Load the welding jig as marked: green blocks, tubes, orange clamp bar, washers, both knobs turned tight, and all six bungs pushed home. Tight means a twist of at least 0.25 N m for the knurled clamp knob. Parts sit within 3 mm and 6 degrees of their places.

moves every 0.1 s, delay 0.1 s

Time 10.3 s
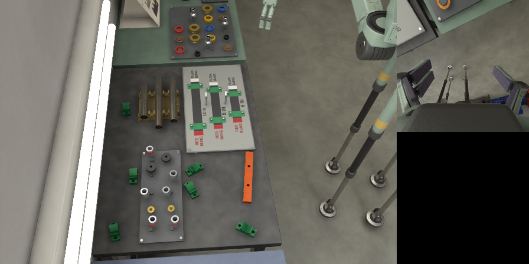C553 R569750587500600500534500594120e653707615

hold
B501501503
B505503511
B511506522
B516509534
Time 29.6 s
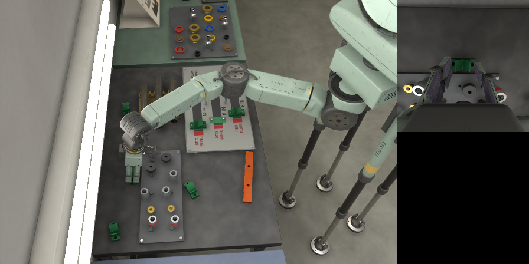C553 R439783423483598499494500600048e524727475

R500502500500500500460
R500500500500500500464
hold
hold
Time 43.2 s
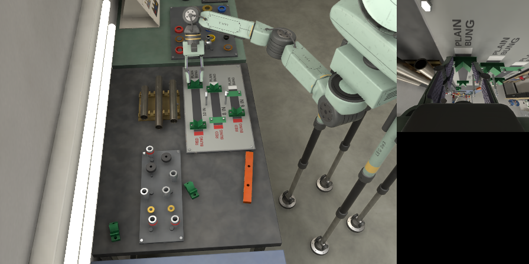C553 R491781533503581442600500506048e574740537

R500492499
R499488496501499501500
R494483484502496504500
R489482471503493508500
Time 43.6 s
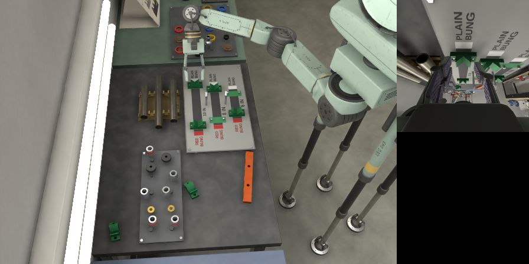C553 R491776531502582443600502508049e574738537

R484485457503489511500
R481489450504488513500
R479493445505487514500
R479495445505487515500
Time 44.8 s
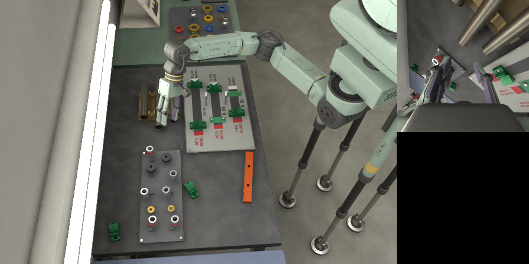C553 R466768465482590460566541563049e557735527

R479497445509486512500
R479497445508486512500
R479497444508486512500
R479499445509486511500
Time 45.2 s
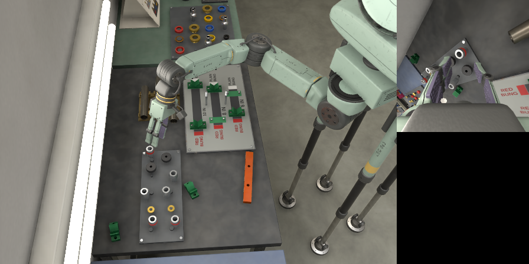C553 R458767442474591467544542580049e544731515

R479502445510486511500
R479505445510486511500
R479507445510486511500
R479507446510486510500
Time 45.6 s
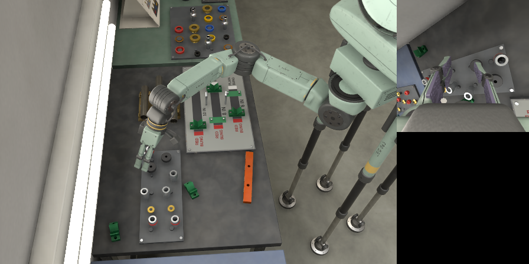C553 R449769419467591474521534592049e533727499

R479508445511486510500
R479508445511486510500
R479508447511486510500
R479508446512486509500
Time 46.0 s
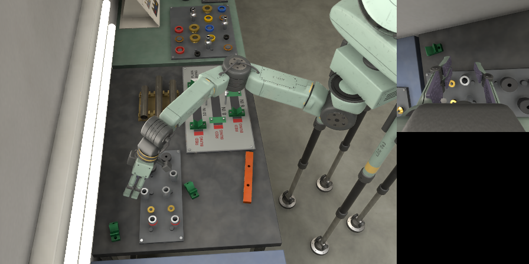C553 R441772396460589480497520598049e524726477

R479509447512487509500
R480509448511487509500
R484507459509490507500
R489505473507493505500
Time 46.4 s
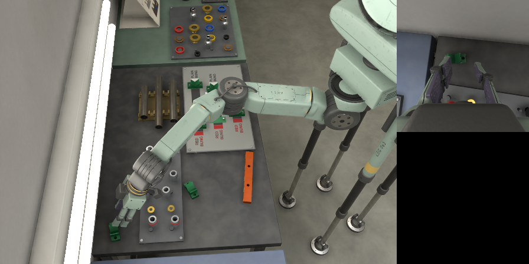C553 R434775377454587486479505598049e521726457

R494502487
R497501496
hold
hold
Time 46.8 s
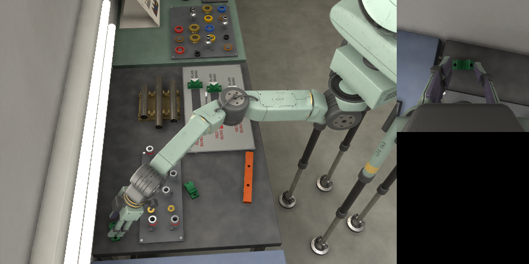C553 R432776372451587488475500597049e522727447

hold
hold
R499507500
R499514500
R500518500
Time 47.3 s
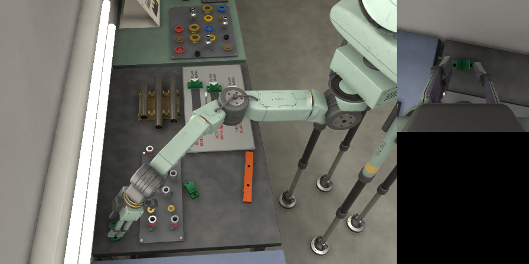C553 R431778372451586487475500597049e521728447

R500517500500499500460
R500511500500499500460
R500506500500500500460
R500502500500500500460
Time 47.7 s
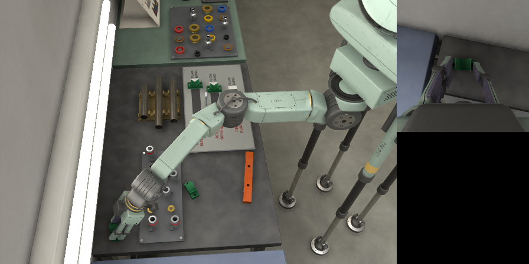C553 R431783372451586487475500597037e521730448

R500500500500500500463
hold
hold
hold
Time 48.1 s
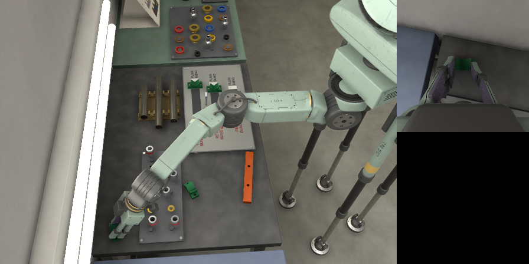C553 R431784372451586487475500597034e521730448

hold
R501494502
R503487505500502499500
R510478514499507497500
R518472523499512495500
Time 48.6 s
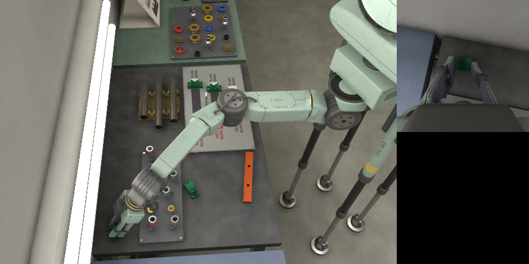C553 R432781373452587488475500597034e521729449

R525470533499516494500
R528471537499519493500
R530476540499520493500
R531482541499520493500
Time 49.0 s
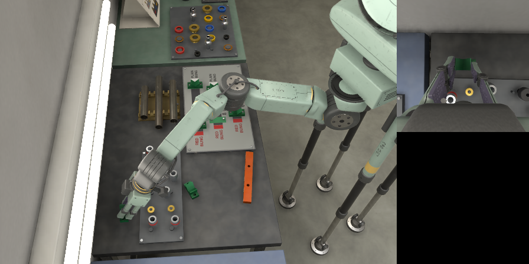C553 R442769387457590497500504600034e523718463

R534490544499521494500
R535495545500521494500e510491537
R534500545501521495500
R535501545501521495500
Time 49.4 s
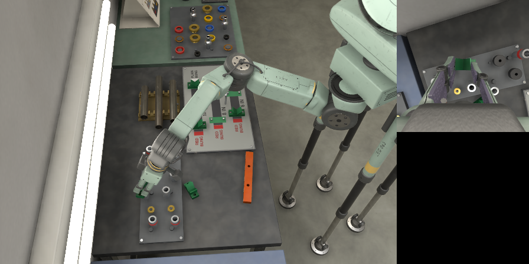C553 R456765405464593507528504596034e527714478

R535501545501521496500
R534501545501521497500
R534502545502521497500
R534502545502521497500
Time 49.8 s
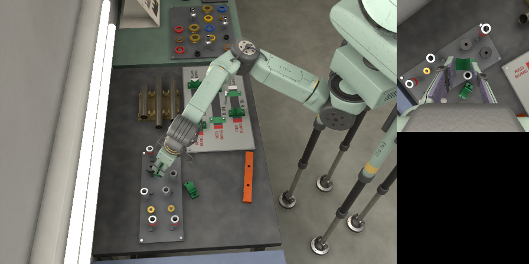C553 R468765421471594516552502586034e532711489

R535503546503522498500
R535503545503522499500
R535504545504521500500
R535504546504521500500
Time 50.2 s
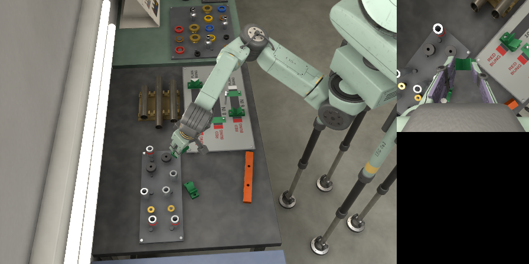C553 R484767441480594528577498564034e542707504

R534504545504521500500e523496526
R535504545505521501500e525496526
R535504544505520502500
R535505545506520502500
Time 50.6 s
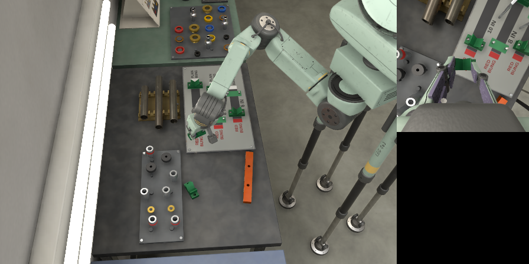C553 R498768460487592538592496539034e553705515

R534508545506521503500
R531513541506519503500
R523514531505515503500
R515512520503510502500
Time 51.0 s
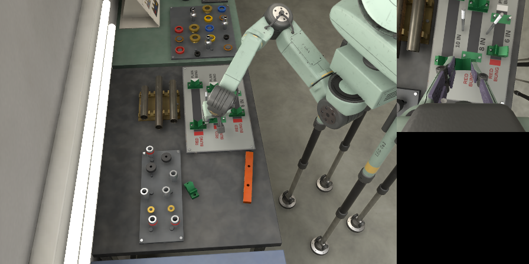C553 R511772477495588548599499513034e563703523

R508507509502506501500
R503503503501502500500
R500500500
hold
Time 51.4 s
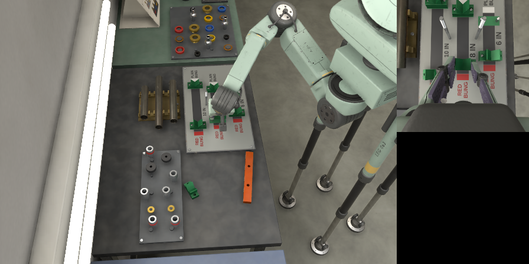C553 R514775481497586550600500506034e565703524

hold
R500504500
R500508500
R499511500
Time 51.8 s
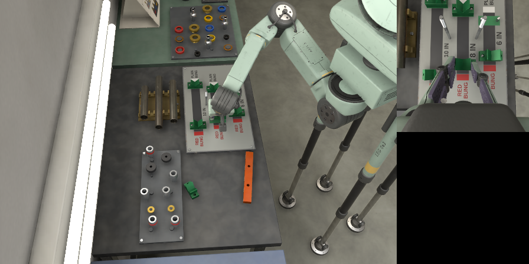C553 R514776481497586550600500506034e564704524

R499511500
R500510499
R500508500
hold
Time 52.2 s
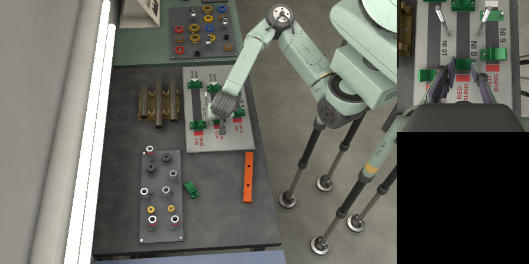C553 R514780481497586550600500506034e563706524

R500501500
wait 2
R500500500500500500515
R499499500
hold
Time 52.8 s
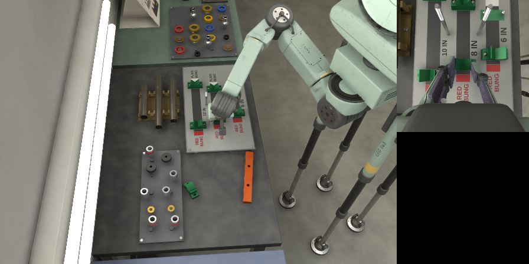C553 R514781481497586550600500506036e563706524

R500497500
R500493499
R499489496499501501500
R495486487497505503500
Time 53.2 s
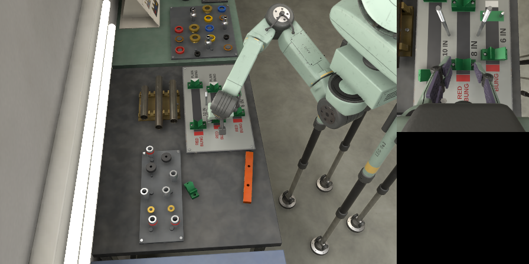C553 R514779481497586550600500506049e563705524

R492485477495510505500
R488488467493513506500
R487492462492515506500
R487496461492515506500
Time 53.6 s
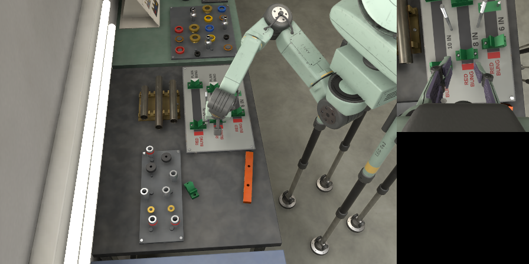C553 R510773470498590544599507491049e557704518

R487498461492515506500
R486499460491516506500
R486499460491516506500
R487499461491516505500
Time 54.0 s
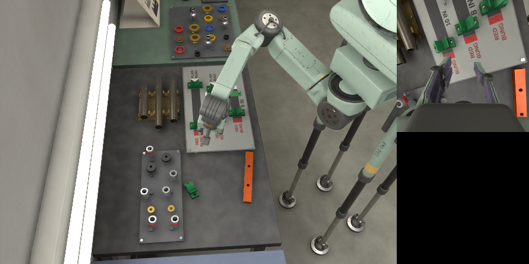C553 R504772454499594533594513468049e548705511

R486499460491516505500
R486498460492516504500
R486498460492516504500
R487499461492516504500
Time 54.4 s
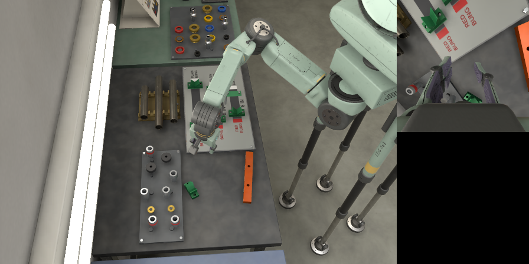C553 R499772437499597522583513446049e541707502

R487499461491517503500
R486499460491517502500
R486500461491516502500
R487505462491517502500
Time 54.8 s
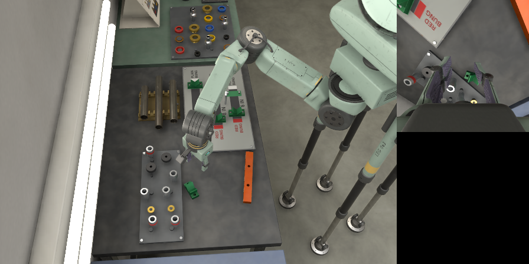C553 R493771421500599511567508427049e535709493

R489511468492516501500
R492514478494513501500
R495514486496509501500e494513496
R498509494e497509500
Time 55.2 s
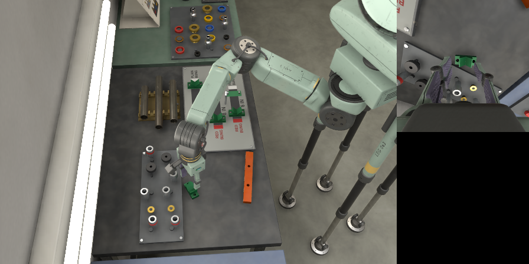C553 R489775409500600501550501414049e531713488

R500503499499501500500
R500500501
hold
R500501500
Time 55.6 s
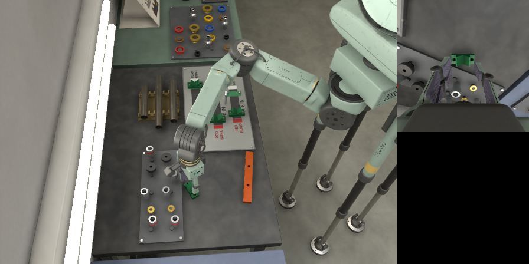C553 R489777408500600500549500413049e531714489

R500507500
R500513500
R501516501
R501515500500500500460
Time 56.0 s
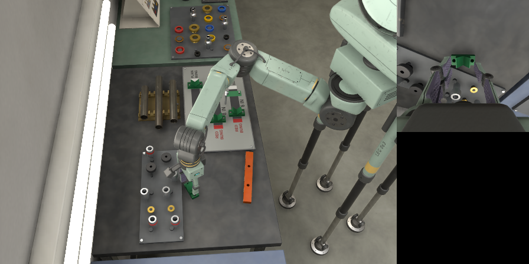C553 R489781408500600500549500413049e530716489

R500511500500500500460
R500506500500500500460
R500501500500500500460
R500499500500500500465
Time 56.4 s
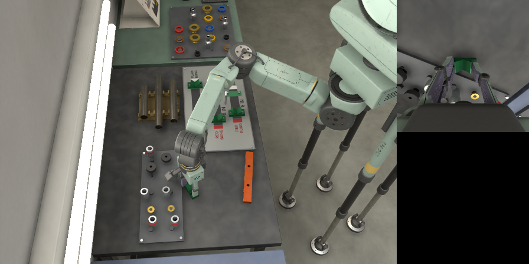C553 R489784408500600500549500413035e530718489

hold
hold
R500500500
R500499501
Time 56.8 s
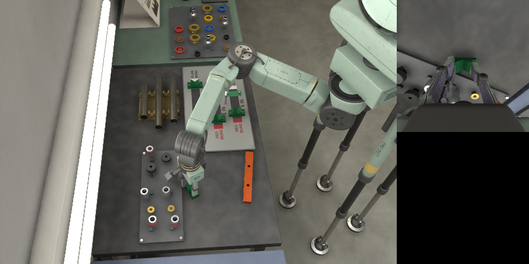C553 R489784408500600500549500413034e530718489

R502493501
R505485502
R511472504
R516464506
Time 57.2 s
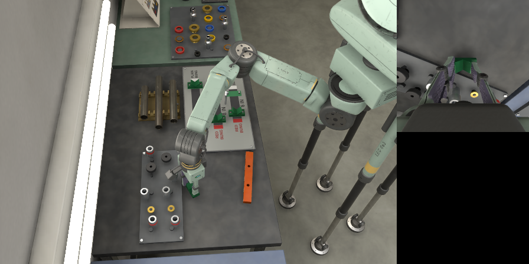C553 R490780409500600500549500413034e531715491

R516466506
R511476505
R505488502
hold
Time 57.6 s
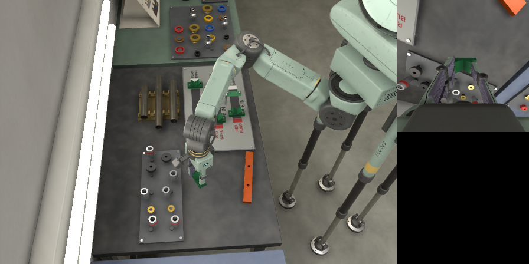C553 R496768411500600500549500413034e535709493

hold
R500500500
B500500499
B500501492
B500503478
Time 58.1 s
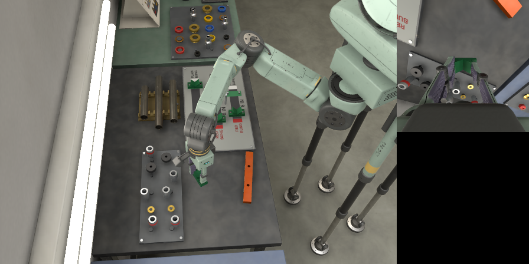C553 R496768412500600500548500413034e535709494

B501506461
B502508446
B502509436
B502509430
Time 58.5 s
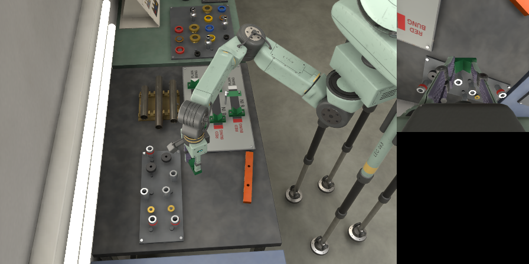C553 R490768429500600500538500407034e539709508

B502510429
B502509433
B501509440
B501507453
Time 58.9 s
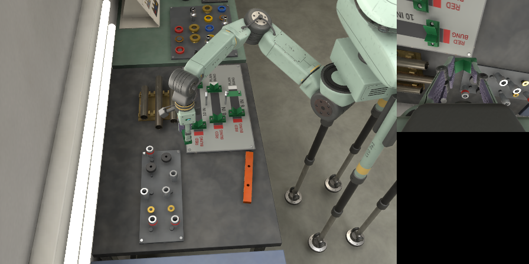C553 R484768461500600500519500402034e547709528

B501505467
B501502483
hold
hold
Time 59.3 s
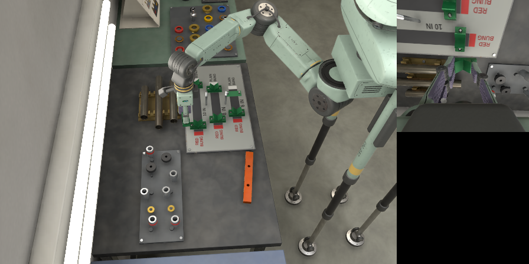C553 R483768474500600500510500401034e551709534

hold
hold
hold
R504497504500497500500
R509494508500493500500
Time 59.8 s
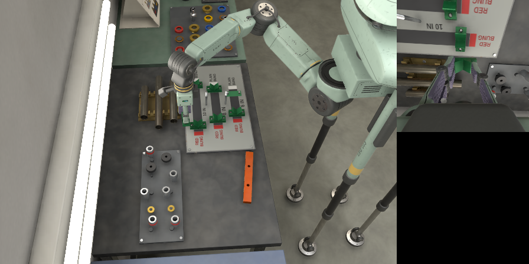C553 R483768473500600500511500401034e551709534

R516491514500487500500
R521488519500483500500
R523487522500481500500
R524487523500481499500
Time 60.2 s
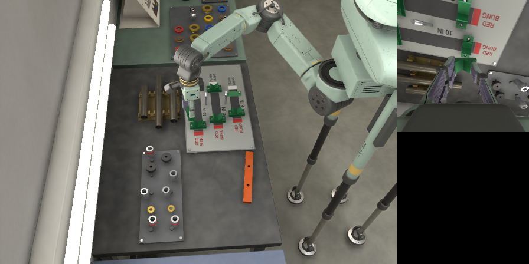C553 R490764480499600500530501405034e560708540

R524488523500480499500
R524488522500480499500
R524491523500480499500
R525494523500481499500
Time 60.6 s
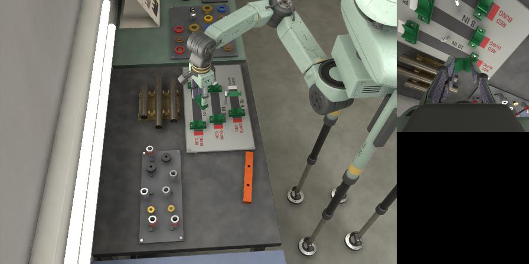C553 R500759489499600500555500417034e571710547

R525498524500481500500
R526499524500481500500
R526500524500480500500e532509512
R526500524500480499500e536497508
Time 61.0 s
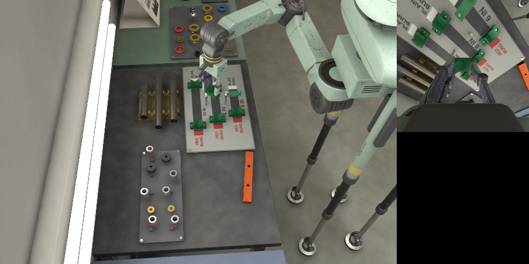C553 R511758499499600500576500435034e584714553

R525500524500480499500e536498507
R525500524500481499500e533506507
R523504522500481500500e534502504
R521509520501481500500e531500502
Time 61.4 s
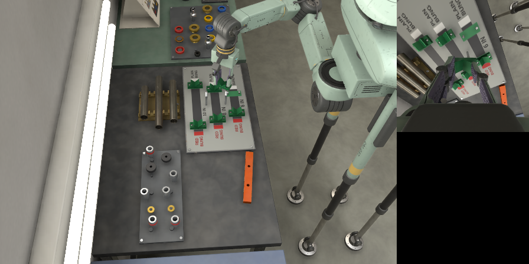C553 R521758509500600499591500459034e599715555

R517517516501480500500e524511504
R514526513500480500500e519523506
R511531510500481499500e515525506
R510529509500482500500
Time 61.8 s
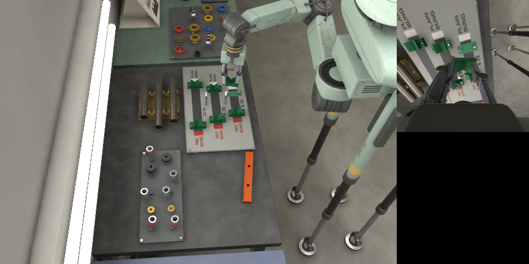C553 R527765515499600500599501483034e606719557

R508524507500485500500
R506516505500490500500
R503508503500495500500
R501502501500498500500
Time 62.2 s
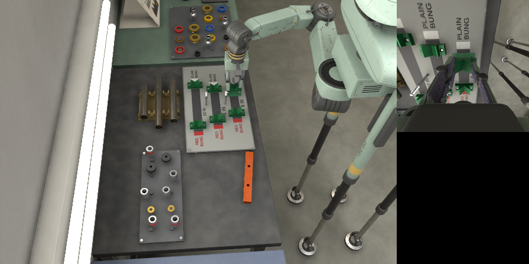C553 R531775518500600499600500505034e611728558

R500500500
hold
hold
hold
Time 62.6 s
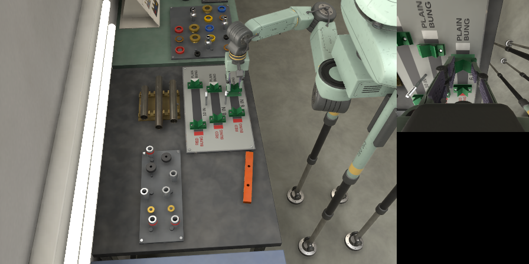C553 R531775518500600499600500506034e611728558

R500504500
R500509500501501500500
R500512500
R499512500
R499510500
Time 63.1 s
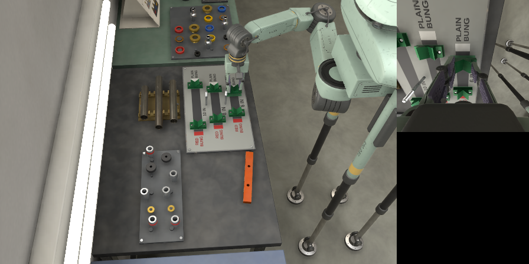C553 R531779518500600500600500505034e611730558

R500507500
R500503500
hold
hold
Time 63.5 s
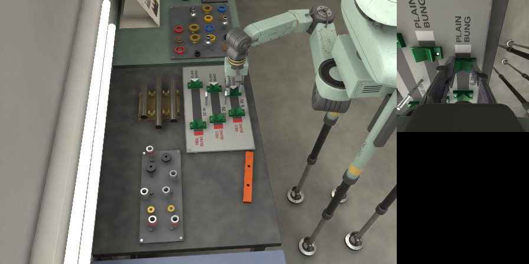C553 R531781518500600500600500505034e611730558

R500501500500500500515
R500500500
R500499500
R500496500
R500492500
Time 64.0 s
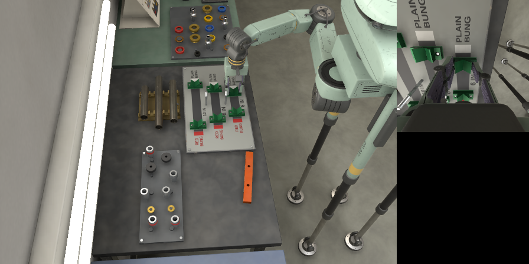C553 R531781518500600500600500505044e611730558

R498486500500500500495
R490477498
R480470496501500500500
R468468492502500499500
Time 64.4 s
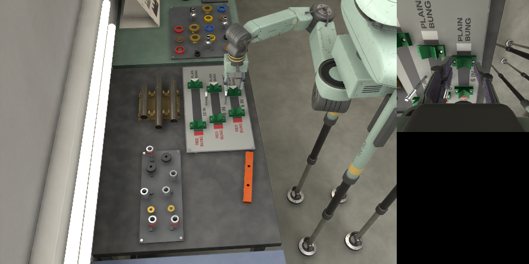C553 R528774517500600500600500505044e606725558

R458470490503499499500e455459489
R452477489503499499500e452460485
R449483488503500499500
R446492487503500499500
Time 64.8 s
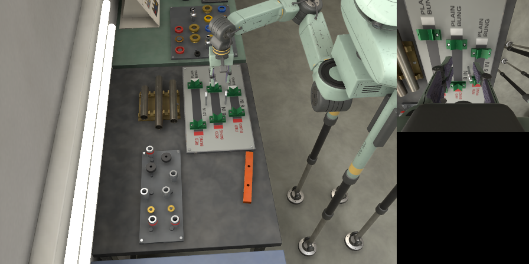C553 R514764514501600504600499506044e592713554

R444499487503500500500
R444506487503500500500
R445510488503500500500
R446514488503500500500
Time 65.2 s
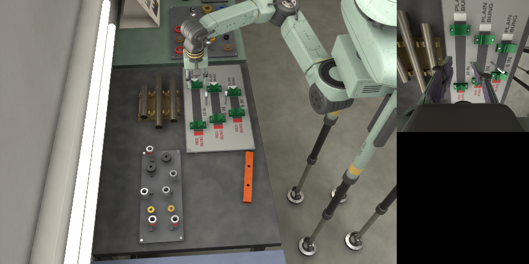C553 R488762508504600508600496505044e563711543

R447516488504500500500
R447517488
R449517489503499501500
R459515492503499501500
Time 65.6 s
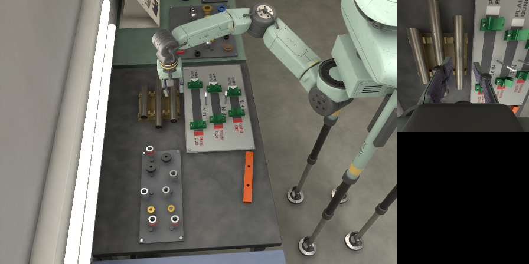C553 R466768503505599512600495505044e544714530

R472510494
R486505498501500501500
hold
hold
